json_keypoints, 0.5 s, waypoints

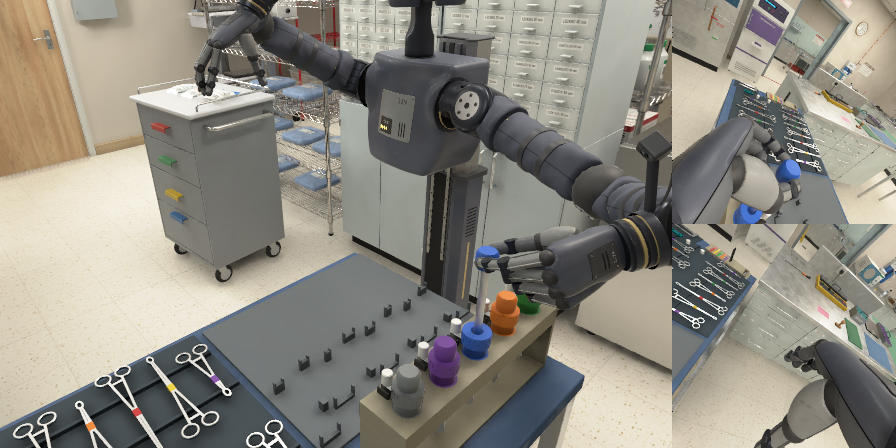R 540 6 393, 0 0 -100, 100 0 0, 96, tips 15 -12 123, 21 106 124, 4 106 125, -13 107 122, -28 104 102. L 488 609 273, 29 -89 -36, -95 -30 -1, 12, tips 17 -27 124, 16 -64 125, 6 -45 63, -10 -43 56, -22 -42 51. Base. Camera 924 927 590, -49 -74 -46, -83 56 -3
{"right": {"points": [540.5, 5.9, 513.4, 482.4, 5.9, 393.5, 598.4, 5.9, 393.4], "thumb": [14.9, -12.0, 123.1], "index": [21.1, 105.6, 124.2], "middle": [3.9, 106.3, 125.3], "ring": [-12.5, 106.7, 121.6], "little": [-28.1, 104.4, 102.2]}, "left": {"points": [454.0, 715.6, 315.6, 473.0, 604.1, 272.5, 503.4, 613.7, 272.6], "thumb": [16.9, -27.3, 124.1], "index": [16.4, -63.7, 124.9], "middle": [6.2, -44.7, 63.1], "ring": [-10.1, -43.3, 55.6], "little": [-22.0, -42.1, 50.5]}, "base": [0.0, 0.0, 0.000]}

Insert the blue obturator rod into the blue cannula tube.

{"right": {"points": [539.5, 5.7, 512.9, 481.5, 5.7, 393.0, 597.5, 5.7, 392.9]}, "left": {"points": [454.4, 715.1, 233.0, 478.6, 605.9, 188.5, 497.7, 611.9, 188.6], "thumb": [18.2, -50.9, 116.4], "index": [19.2, -42.6, 116.7], "middle": [6.2, -44.2, 63.7], "ring": [-10.4, -42.7, 55.8], "little": [-21.6, -42.1, 50.5]}, "base": [-0.1, 0.0, 0.000]}
